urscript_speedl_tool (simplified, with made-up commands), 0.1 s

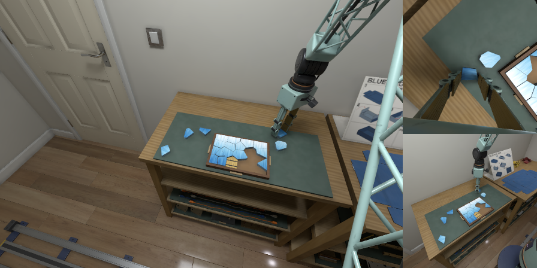R 385 630 619, 0 100 0, -88 0 -48, 56. Camera 674, 0 73 68, 100 0 0

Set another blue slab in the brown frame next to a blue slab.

speedl(in_tool([0.000, 0.000, 0.000, 0.00, 0.00, 0.00]), a=5)
rq_move(185)
